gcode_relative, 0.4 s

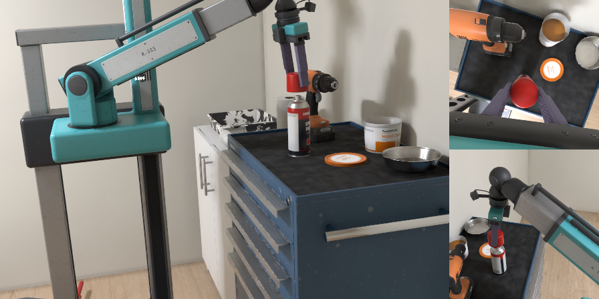R 266 583 221, -2 15 -99, 99 17 0, 62. Camera 1833 8 470, -94 21 -26, 23 97 -5

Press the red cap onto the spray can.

G91 G1 X0.2 Y0.2 Z-7.8 A0.0 B0.0 C0.0 S60.0
